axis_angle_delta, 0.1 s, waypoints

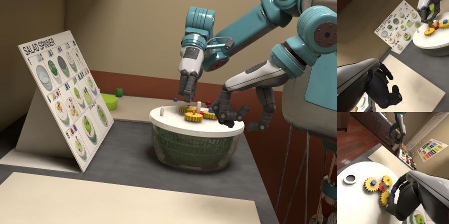R 413 -245 144, 0 0 -100, 84 54 0, 3, tips 18 33 107, 20 57 108, 7 45 62. L 571 47 175, 0 0 -100, -57 82 0, 10, tips 18 -29 107, 18 -65 108, 7 -44 74. Base. Camera 1218 541 402, -67 -70 -25, -74 66 11

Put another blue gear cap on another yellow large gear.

right position: 0.0 0.0 -0.5; rotation: 0.40 -0.05 -0.91 0.4; gripper: 0.0; thumb: 0.0 0.5 -0.3; index: 0.1 -0.7 -0.4; middle: 0.0 0.0 0.0
left position: 0.0 0.0 0.1; rotation: -0.74 -0.68 0.02 0.7; gripper: 1.0; thumb: 0.0 0.0 0.0; index: 0.0 0.0 0.0; middle: 0.0 0.0 0.0
base: 0.0 0.0 0.0
